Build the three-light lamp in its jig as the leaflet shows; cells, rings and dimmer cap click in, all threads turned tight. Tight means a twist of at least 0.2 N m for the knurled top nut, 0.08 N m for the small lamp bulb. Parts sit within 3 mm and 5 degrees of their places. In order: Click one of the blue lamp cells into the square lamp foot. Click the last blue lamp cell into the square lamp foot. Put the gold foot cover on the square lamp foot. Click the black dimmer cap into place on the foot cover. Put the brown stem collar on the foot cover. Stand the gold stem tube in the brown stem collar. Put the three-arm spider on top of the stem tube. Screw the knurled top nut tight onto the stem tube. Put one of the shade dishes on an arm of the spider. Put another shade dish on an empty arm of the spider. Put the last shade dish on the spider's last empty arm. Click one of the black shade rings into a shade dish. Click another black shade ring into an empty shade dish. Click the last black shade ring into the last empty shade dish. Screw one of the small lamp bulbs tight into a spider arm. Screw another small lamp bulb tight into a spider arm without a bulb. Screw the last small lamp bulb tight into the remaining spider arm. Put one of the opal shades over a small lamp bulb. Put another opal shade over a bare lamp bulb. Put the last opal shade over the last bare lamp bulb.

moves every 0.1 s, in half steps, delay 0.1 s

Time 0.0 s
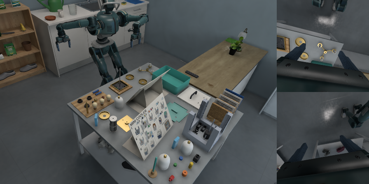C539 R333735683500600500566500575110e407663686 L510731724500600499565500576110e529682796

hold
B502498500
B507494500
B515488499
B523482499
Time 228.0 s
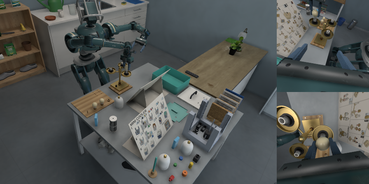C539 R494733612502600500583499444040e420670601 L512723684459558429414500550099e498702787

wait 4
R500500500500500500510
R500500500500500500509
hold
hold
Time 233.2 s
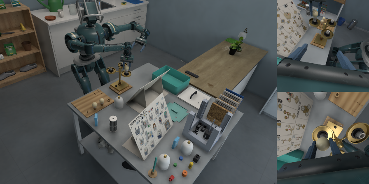C539 R494734612501600500400501505040e421683595 L511723684459558429414500550099e498702787

R500500500498610502500
R500500500500610502500
R500500500500610502500e500490504
R500502500498608502500
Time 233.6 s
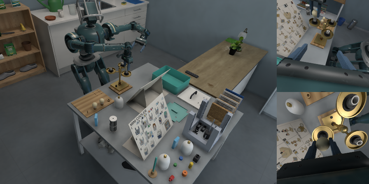C539 R494734612500600500447500585040e421681596 L512723684459558429414500550099e498702787

R500502500498610502500e499486506
R500502500498610500500
R500502500498608500500
R498502500498610500500e499484506
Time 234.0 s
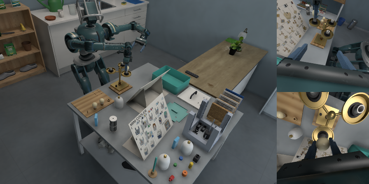C539 R494734612500600500527500596040e421678597 L511723684459558429414500550099e498702787

R498502500498612502500
R498502500498610502500
R498502500498610502500e501484508
R498502500496610502500
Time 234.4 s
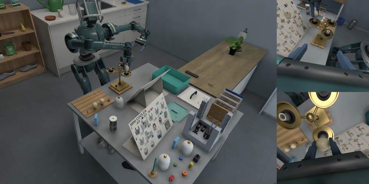C539 R494734612501600501585499552040e420675598 L512723684459558429414500550099e498702787

R498502500496610503500
R498502500498600504500e503486512
R498502500500560502500
hold
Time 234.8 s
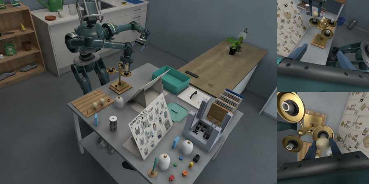C539 R494734612500600500593500465040e420672600 L512723684459558429414500550099e498702787

hold
R500502500500500502510
R500502500500500502509
R500500500
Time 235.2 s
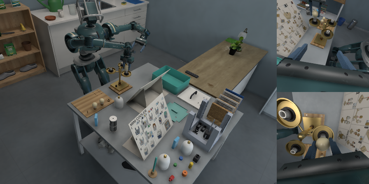C539 R494734612500600500590500457044e421671601 L511723684459558429414500550099e498702787

hold
hold
R500500500500470498500
R500500500502424498500
R500500500502398500500e501512494
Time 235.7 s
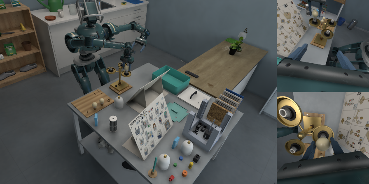C539 R494734612500600500594500465049e420672600 L512723684459558429414500550099e498702787

R500498498502392500500
R500498500502390500500
R500500500502390498500e501510494
R500502500502390498500
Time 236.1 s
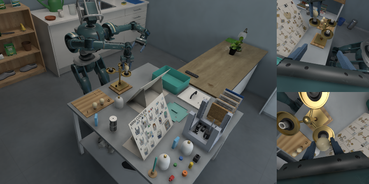C539 R494734612500600500590500544049e421675598 L512723684459558429414500550099e498702787

R500500500502390500500
R500500500502390500500e502514496
R500500500502390498500
R500500500502390498500e502508496
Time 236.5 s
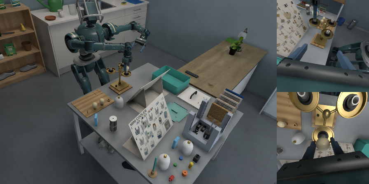C539 R494734612500600500537500593049e421678597 L512723684459558429414500550099e498702787

R500500500502390500500
R500500500500390500500
R500500500502390500500e500510498
R500500500502390498500
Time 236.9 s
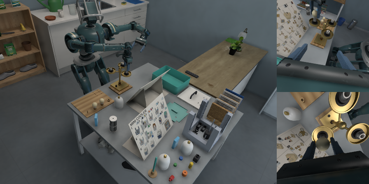C539 R494734612500600500446500584049e421681596 L512723684459558429414500550099e498702787

R500500500502390498500
R500500500502390500500e500510498
R502500500502390500500
R502500502502390498500e502504500
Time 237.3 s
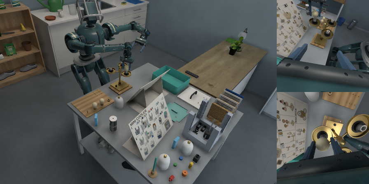C539 R494734612500600500401500515049e421683596 L511723684459558429414500550099e498702787

R500502500502392498500
R500500498500390498500
R500500500500388500500e502506500
R500500500502390500500
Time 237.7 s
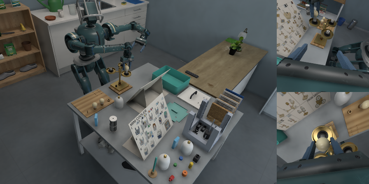C539 R494734612500600500423500436049e421685595 L511723684459558429414500550099e498702787

R500500500502392498500
R500500500502420498500e498502498
R500500500500466500500
hold
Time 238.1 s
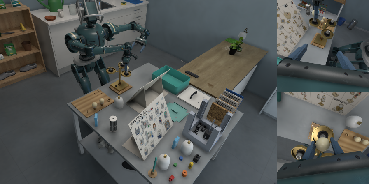C539 R494734612500600500488500401049e421686595 L512723684459558429414500550099e498702787

R500500500500500500500
hold
R500500500500500500489
hold
hold
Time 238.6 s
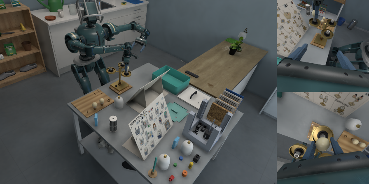C539 R494734612500600500491500400045e421686595 L512723684459558429414500550099e498702787

hold
hold
R500500500500530500500
R500500500500576500500
R500500500498602502500e498494502
